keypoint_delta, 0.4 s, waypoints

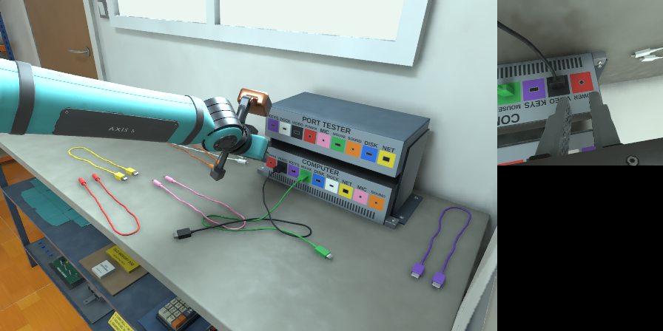R 31 363 747, 40 62 68, -87 1 50, 21. Base. Camera 465, 1 46 89, 100 -1 0

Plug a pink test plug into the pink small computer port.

R462490509402523527391523482 B500500500
